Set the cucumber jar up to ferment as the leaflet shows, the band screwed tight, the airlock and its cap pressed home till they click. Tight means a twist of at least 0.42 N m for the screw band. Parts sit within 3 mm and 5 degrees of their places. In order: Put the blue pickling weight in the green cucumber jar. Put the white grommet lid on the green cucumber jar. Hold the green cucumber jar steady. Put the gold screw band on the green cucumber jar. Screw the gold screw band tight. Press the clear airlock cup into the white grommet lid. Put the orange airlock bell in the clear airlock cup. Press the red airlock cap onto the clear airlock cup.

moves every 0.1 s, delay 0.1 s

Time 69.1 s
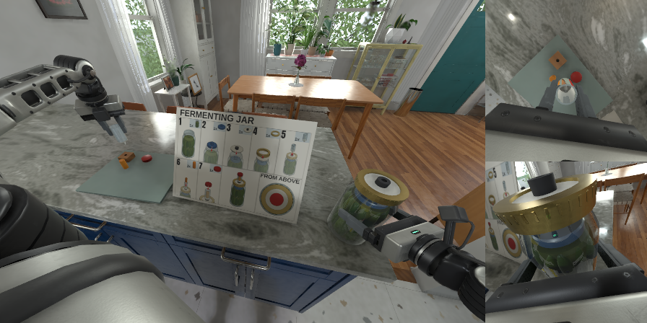C540 R575591312476534591597500526103e621546203 L387574379489597523590500543033e388532296 E531540

L545482475499511499500
L547484475499511499500e495502493
L548484476499511499500e498503497
L548485477499512499500e500501502
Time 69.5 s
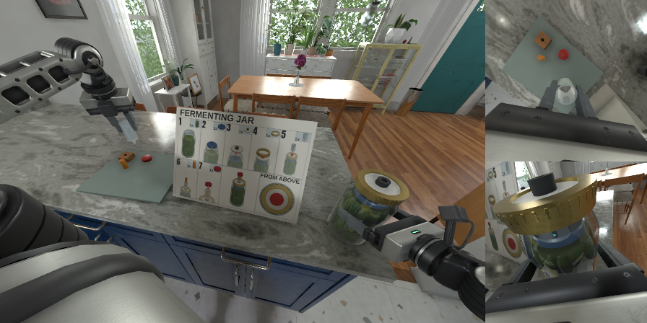C540 R575591312476534591597500526103e621546204 L404567369493597524595500530033e385532290 E531540

L549486478499513500500e502500505
L550487478499513500500e505499510
L551487479499513499500e507499513
L552487480499514499500
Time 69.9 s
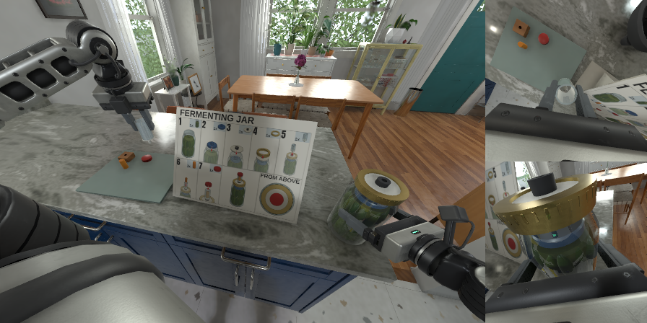C540 R575591312476534591597500526103e621546203 L427559358497597525600500510033e386532292 E531540

L552487480499515499500
L551487480500515500500
L551487481500515500500
L551488482499515499500
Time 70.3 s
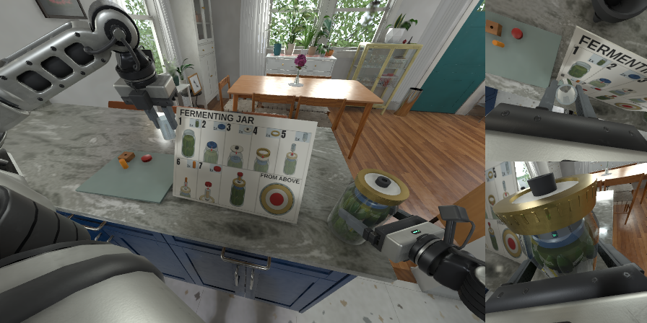C540 R575591312476534591597500526103e621546203 L450553350503597525599501488033e391530301 E531540

L551488483499515499500e525490528
L551487483500515500500e529487529
L551487483500515500500
L551488483500515500500
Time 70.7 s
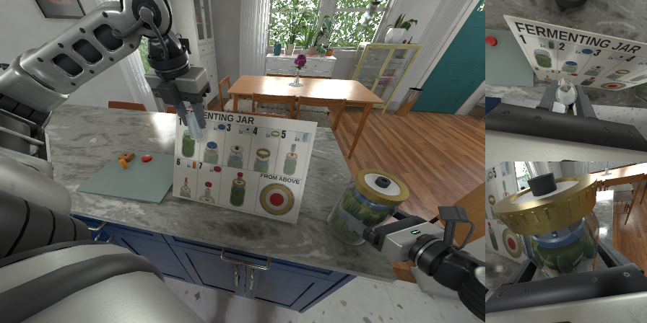C540 R575591312476534591597500526103e621546203 L472548342508597523594500466033e402526313 E531540

L551488484500514499500
L551487484500514499500
L552488484500514499500e541480517
L552488485500514500500e541475512
